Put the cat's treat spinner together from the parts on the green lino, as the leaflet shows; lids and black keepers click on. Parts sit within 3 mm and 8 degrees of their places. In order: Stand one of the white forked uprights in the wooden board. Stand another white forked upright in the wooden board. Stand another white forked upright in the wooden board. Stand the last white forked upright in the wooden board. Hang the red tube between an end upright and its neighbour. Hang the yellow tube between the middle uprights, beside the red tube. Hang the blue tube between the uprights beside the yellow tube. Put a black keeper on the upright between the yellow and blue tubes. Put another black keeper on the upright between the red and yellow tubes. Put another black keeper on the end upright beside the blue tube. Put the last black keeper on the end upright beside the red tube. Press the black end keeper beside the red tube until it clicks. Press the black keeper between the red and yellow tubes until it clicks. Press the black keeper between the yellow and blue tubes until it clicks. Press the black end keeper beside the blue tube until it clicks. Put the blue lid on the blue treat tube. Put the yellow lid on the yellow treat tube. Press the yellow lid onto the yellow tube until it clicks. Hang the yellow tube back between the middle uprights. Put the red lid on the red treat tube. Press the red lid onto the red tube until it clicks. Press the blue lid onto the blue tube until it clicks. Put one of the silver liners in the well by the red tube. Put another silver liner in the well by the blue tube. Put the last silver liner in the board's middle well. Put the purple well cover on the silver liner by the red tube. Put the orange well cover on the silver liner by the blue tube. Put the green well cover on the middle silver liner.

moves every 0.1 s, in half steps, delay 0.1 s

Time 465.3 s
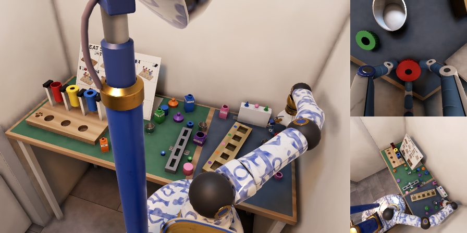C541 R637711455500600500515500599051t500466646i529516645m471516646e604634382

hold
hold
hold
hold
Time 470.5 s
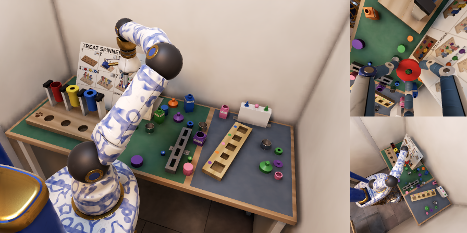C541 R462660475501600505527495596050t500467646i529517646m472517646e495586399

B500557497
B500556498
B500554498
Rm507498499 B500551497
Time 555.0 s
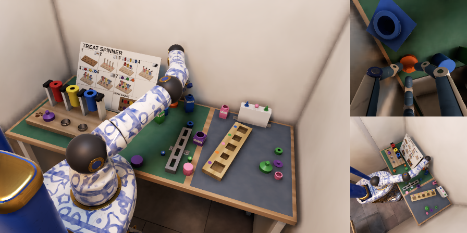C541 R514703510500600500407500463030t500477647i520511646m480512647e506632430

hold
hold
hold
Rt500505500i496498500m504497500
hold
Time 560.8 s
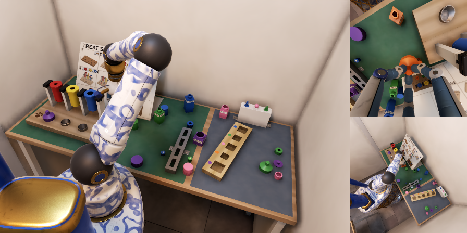C541 R454678459500600500468500595010t500488646i512507646m489506646e494580397

B488478579
B488479575
B489480569
B490483562
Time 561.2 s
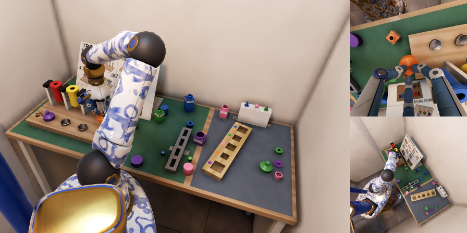C541 R436678450500600500446500584010t500488646i512507646m489506646e489580400

B491486553
B493489541
B495492529
B497495516
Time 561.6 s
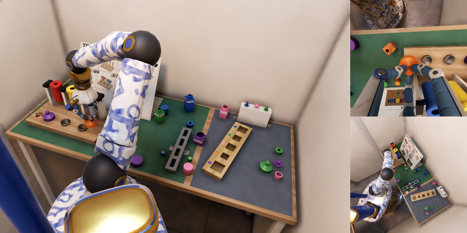C541 R427678443500600500436500576010t500488646i512507646m489506646e487580401

hold
hold
hold
hold
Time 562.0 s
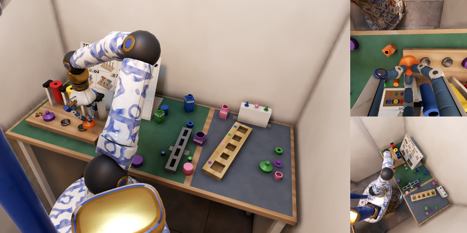C541 R427678443500600500435500576010t500488646i512507646m489506646e487580401

hold
R490504510500524500500
R477510520500548500500
R472512525500560500500
R476510523500564500500
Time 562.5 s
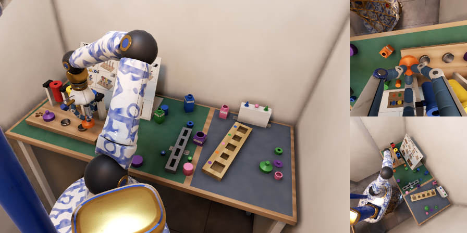C541 R425680445500600500448500585010t500488646i512507646m489506646e484581402

R479508520500566500500
R479508520500566502500
R477510520500566502500e476508514
R477512520500564500500i484491490m515492491e481516522
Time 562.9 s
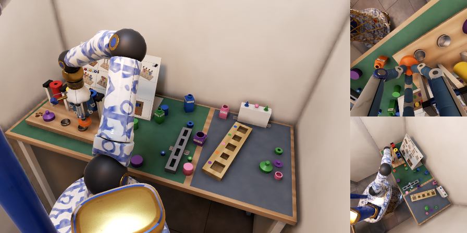C541 R420682449501600499492501600010t500488646i512507646m489506646e477581405

R477520520500554500500e487526529
R479526520500540500500e491530532
R488520512502522500500e500524524
R497510505502508500500e506514513
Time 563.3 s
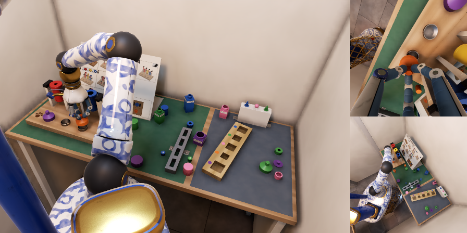C541 R415687454501600499533501595010t500488646i512507646m489506646e474588412

Re509510506
R500500500
hold
hold
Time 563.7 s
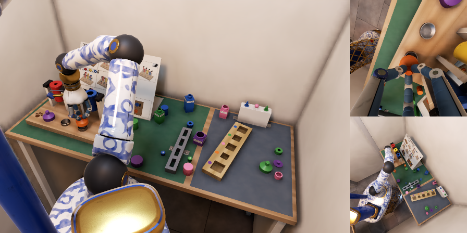C541 R415687454501600500534500594010t500488646i512507646m489506646e475589413

hold
R496514503
R493528507498500502500
R491534508
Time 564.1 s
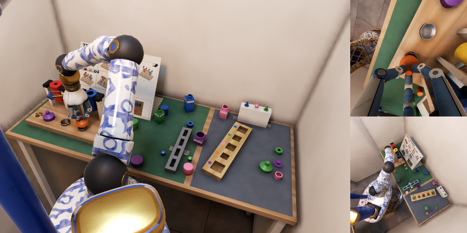C541 R414690455500600499534500594010t500488646i512507646m489506646e474591415

R495530507
R496526503e501520516
R500524500e505520515
Re504514510
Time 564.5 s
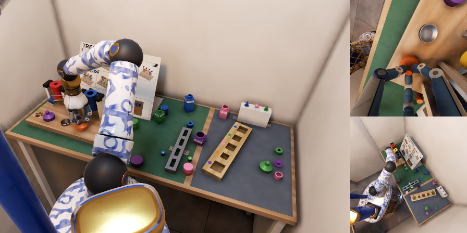C541 R413696456500600499534501594010t500488646i512507646m489506646e474595418

R500504500
hold
R500500500
Rt500509496i488492493m512494494
Rt500503499i496497498m504498498
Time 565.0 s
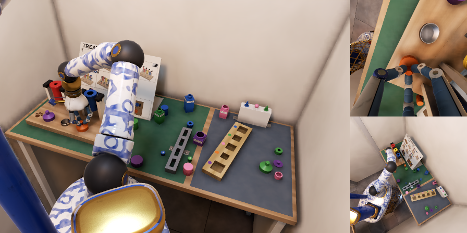C541 R413697456500600499534501594010t500488646i512507646m489506646e474595419

Rt500499500i501500500m499500500
Rt500499500i501501500m499501500
Rt500498500i501501500m498501500
Rt500498500i502501500
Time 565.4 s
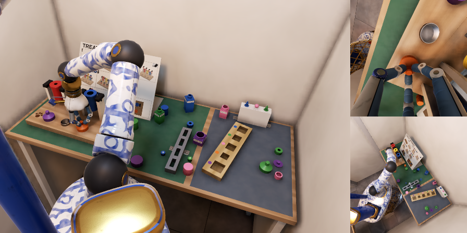C541 R413697456500600499534501594015t500486647i514508647m487507647e474595419

Rt500494500i504503500m495503500
Ri504503500
Ri503502500
Rt500498500
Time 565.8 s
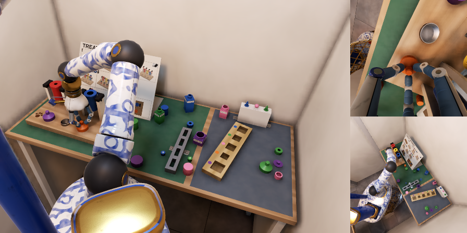C541 R413697456500600499534501594025t500480647i518511647m482510647e474595419

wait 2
R500488500t500498500i502501500m498501500
R502472500
R511452496t500498500
R527440493
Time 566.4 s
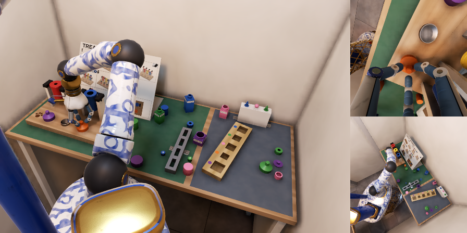C541 R413694456500600499534501594028t500478647i519511647m481511647e475594418

R563450487500502498500
R598468481500504498500
R619482475
R623486474500504500500
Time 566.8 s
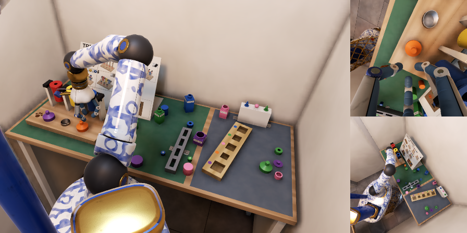C541 R425684453500600500535500594030t500477647i520512647m480511647e484586409

R623490474498506500500
R623490474498506498500
R623490474498506498500
R623490474500506498500
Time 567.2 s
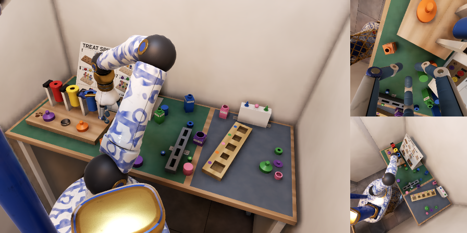C541 R454681447500600500539500592030t500477647i520512647m480511647e501579390

R625490474500506498500
R623490474500506498500
R623492474498506498500
R623494474498508498500
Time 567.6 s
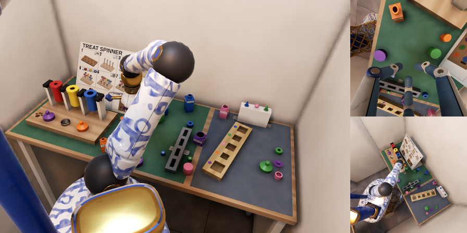C541 R479679441500600500543500590030t500477647i520512647m480511647e510577375

R623494474500508498500
R623496474500508498500
R623498474500508498500
R623498474500508498500
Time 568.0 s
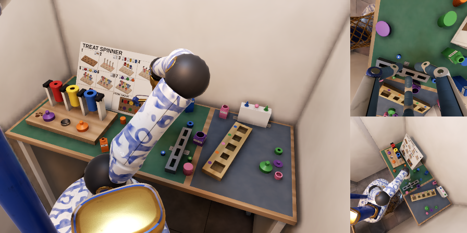C541 R505678435500600500548501588030t500477647i520512647m480511647e517579363

R623498474500506498500
R623500474500506498500
R624502476500508498500
R623504474500508498500
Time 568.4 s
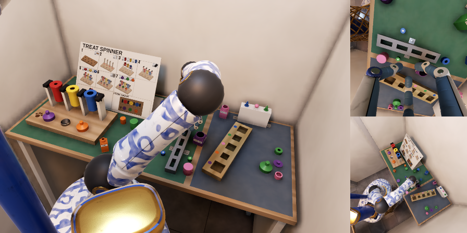C541 R527678430499600500551500586030t500477647i520512647m480511647e522582357

R623504474500506498500
R624506476500506498500
R624506476500506498500
R624508476502506498500
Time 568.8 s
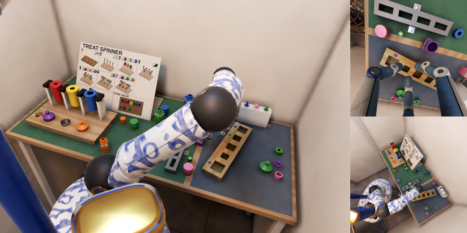C541 R556679424499600499556501583030t500477647i520512647m480511647e531591352

R623508474502506498500
R623508474499506496500
R622508476499506496500
R622508478
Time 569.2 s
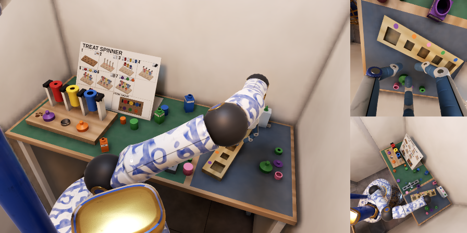C541 R579681418499600500559501581030t500477647i520512647m480511647e537599352

R620512479502504498500
R611518483
R579536488500502498500
R544548494
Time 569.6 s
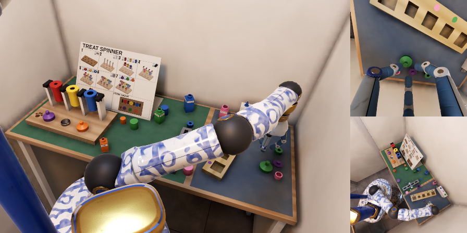C541 R603684413499600501561500579030t500477647i520512647m480511647e544613358

R516536501
R504516501
hold
R500500502
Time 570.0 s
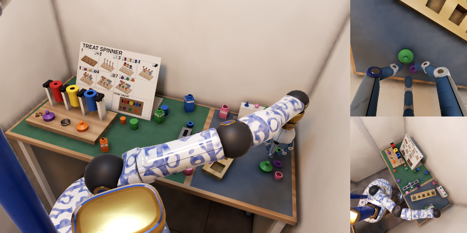C541 R609691412499600500562500579030t500477647i520512647m480511647e546619361

hold
hold
hold
R493516493
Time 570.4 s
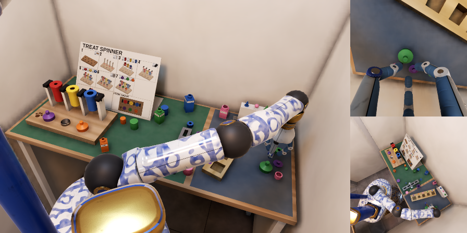C541 R609691412500600500562500579030t500477647i520512647m480511647e546619361

R490536488500502498500
R492550487
R495552493
R498542498
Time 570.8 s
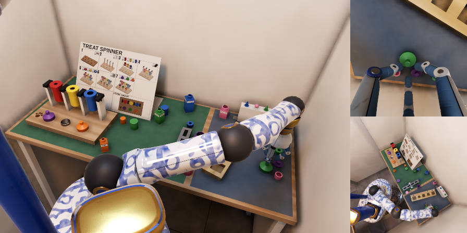C541 R607697410501600500562500578030t500477647i520512647m480511647e546620358

R498530500
hold
R500504500
hold
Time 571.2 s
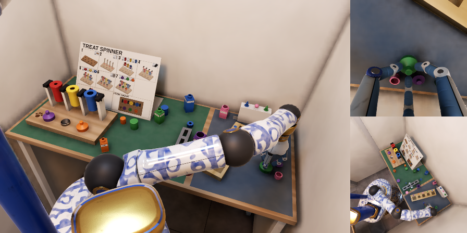C541 R607704410501600500562500578030t500477647i520512647m480511647e547623358

hold
Rt500505500i496497500m505497500
hold
Rt500505500i496497500
Rt500505500i495497500m505497500
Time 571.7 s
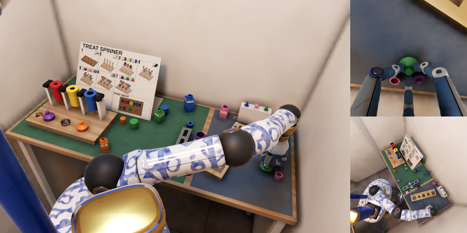C541 R607704410501600500562500578021t500482647i517509647m484509647e547623358

Rt500505500i495497500m505497500
Rt500505500i495497500m505497500
Rt500505500i495497500m505497500
Rt500503498i495498497m505497497
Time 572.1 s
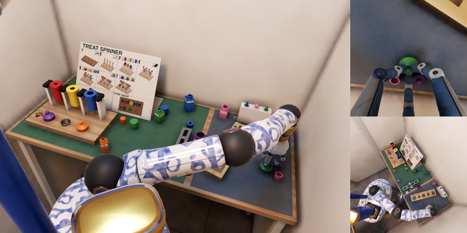C541 R607704410501600500562500578013t500486647i513507648m488507648e547623358

Rt500508495i489494493m511494493
Rt500512493i484491489m516491489
Rt500513493m517491489
Rt500512494i484491490m516491490
hold
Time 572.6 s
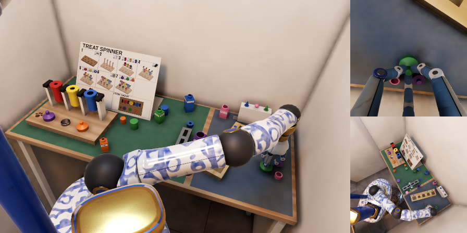C541 R607704410501600500562500578010t500487646i512507646m489506646e547623358

hold
R498484500
R496464501
R484436503
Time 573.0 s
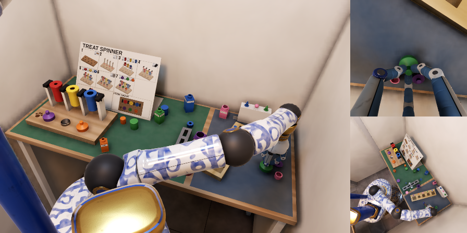C541 R607702410501600500562500578010t500487646i512507646m489506646e547622357

R469420508500498502500
R440418515
R412430520500496500500
R393444525500496500500
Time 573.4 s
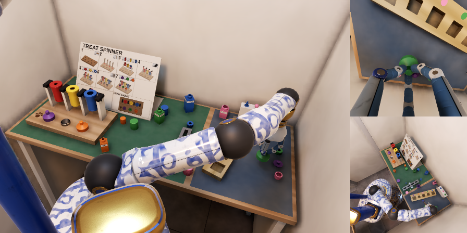C541 R595685413501600500561499579010t500487646i512507646m489506646e542608353

R385458526500496502500
R381464529498496502500
R381466527498496502500
R379470529500494502500
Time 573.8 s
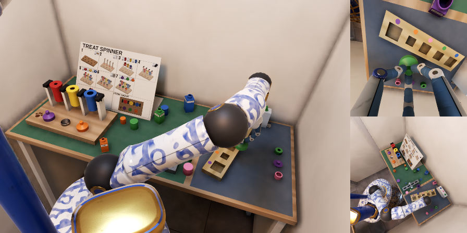C541 R575677418502600500559499581010t500487646i512507646m489506646e536597350

R379474527501494504500
R377478530501494504500
R377482530500494502500
R377486530500494502500
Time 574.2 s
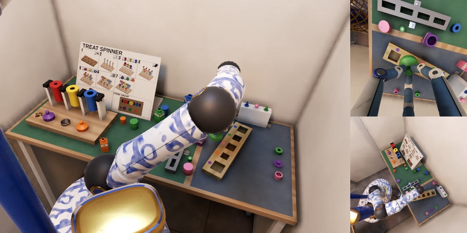C541 R547672425502600500555499583010t500487646i512507646m489506646e525584350

R375490530500494502500
R375492530500494502500
R375494530501494504500
R377498530499494504500
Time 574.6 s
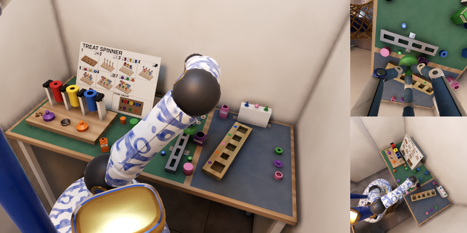C541 R525670430502600500552499585010t500487646i512507646m489506646e518579354

R377502530500494502500
R373504530500492502500
R375504530500492502500
R377506530500494502500
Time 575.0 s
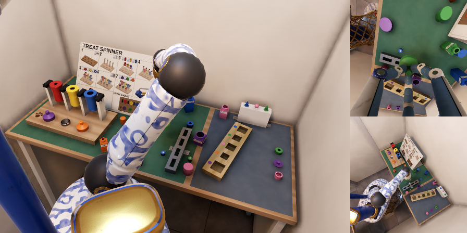C541 R499670436501600500548499588010t500487646i512507646m489506646e511574362

R377508530500494502500
R377508530500494502500
R377506530500494502500
R377506530502494502500
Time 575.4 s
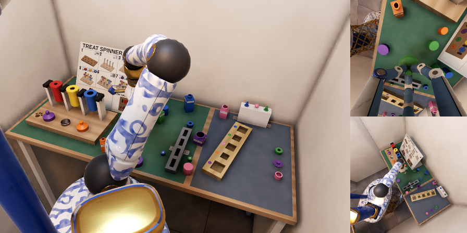C541 R471672444502600499544500590010t500487646i512507646m489506646e502574378

R377506528503494504500
R379508527501494504500
R379506529500494502500
R377506530500494502500
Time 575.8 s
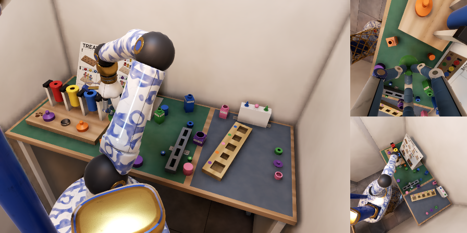C541 R449674449501600500540500592010t500487646i512507646m489506646e496576389

R377506528502494502500
R377506528502494502500
R379506527
R379506529500496502500
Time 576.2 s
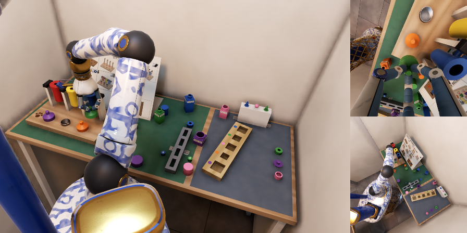C541 R421675456501600500537500593010t500487646i512507646m489506646e479584408

R379508529500496502500
R383516529502496502500
R395528525502496502500e427564549
R430544516e454560541
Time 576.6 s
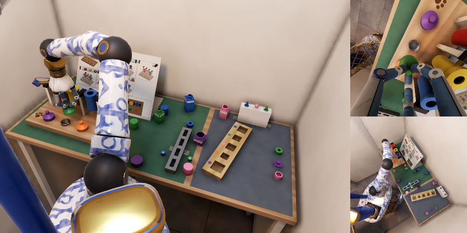C541 R399678461501600500534500594010t500487646i512507646m489506646e466592417

R465552510
R491538506
R498516502
R502504502
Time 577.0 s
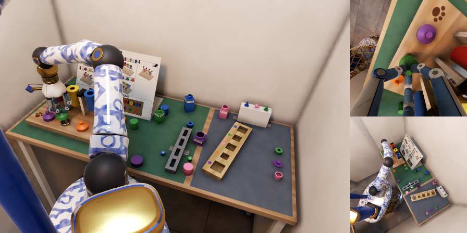C541 R392687463501600500534500594010t500487646i512506646m489506646e459602423

hold
hold
R500498500
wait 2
R502516502500500498500e504516510
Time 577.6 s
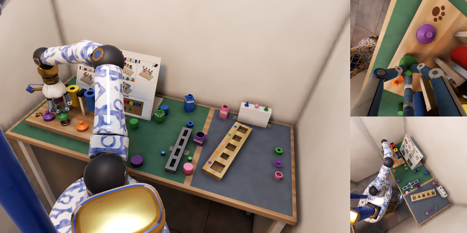C541 R392687463500600500534500594010t500487646i512506646m489506646e459602423

R505530503e505530517
R505536505500500498500e503530516
R503530504e500520510
R500526502
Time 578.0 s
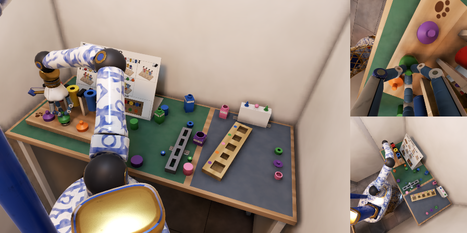C541 R393692464502600500533499594010t500487646i512507646m489506646e460606425

R500524502
R500514500
hold
hold
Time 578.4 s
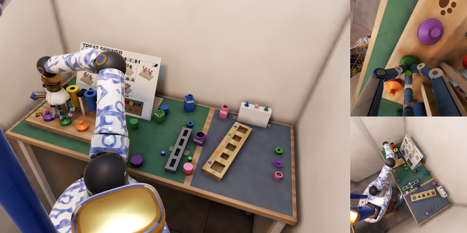C541 R393697464502600500533499594010t500487646i512506646m489506646e459609427

R502500500
Rt500509496i488494494m512493493
R500500500t500503499i496498498m504498498
Rt500499500i501500500m499500500
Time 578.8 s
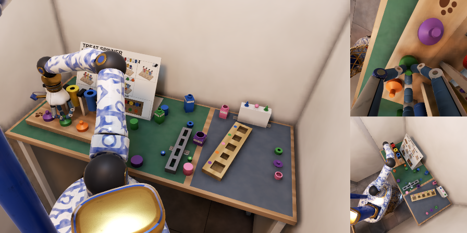C541 R393697464502600500533499594011t500486646i512507646m489506646e459609426

Rt500499500i501501500m499501500
Rt500498500i501501500m499501500
Rt500498499i502501499m498501499
Rt500495500i504502500m495503500
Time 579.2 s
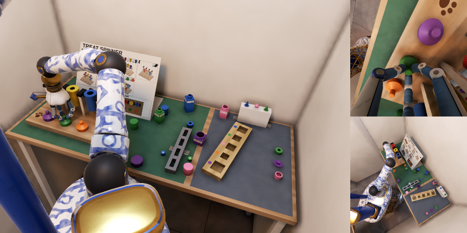C541 R393697464502600500533499594015t500484647i514508647m487507647e459609427

Ri504502500m495503500
hold
Rt500498500
hold
Ri500501500
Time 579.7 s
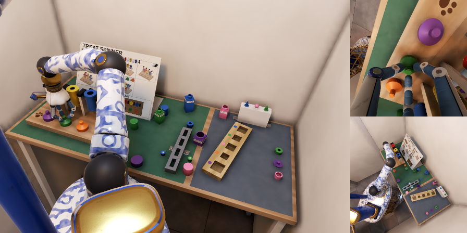C541 R393697464502600500533499594026t500479646i518510647m482510647e459609427

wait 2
R502478500t500494500i505503500m495503500
R510456496t500489500i510506500m490506500
R538446485t500484500i514508500m486508500
R568448472t500486500i513507500m487508500
